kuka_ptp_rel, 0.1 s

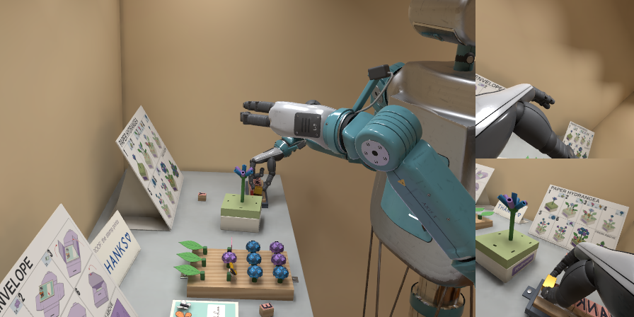R joints -20 28 57 85 82 -71 -34, 271 -573 65, 24 39 -89, 95 -28 14, 10, tips 15 29 124, 15 65 125, 7 44 63. L joints 53 39 -15 105 99 -60 61, 496 131 498, -19 -97 -13, -98 19 1, 96, tips 15 12 123, 21 -106 124, 4 -106 125. Torso joints 378. Base. Camera 825 931 705, -29 -90 -32, -96 29 4

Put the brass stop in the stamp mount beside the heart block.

R: PTP_REL {A1 0.12, A2 0.06, A3 -0.04, A4 -0.44, A5 0.06, A6 0.04, A7 -0.35}
R: GRIP(0.0)
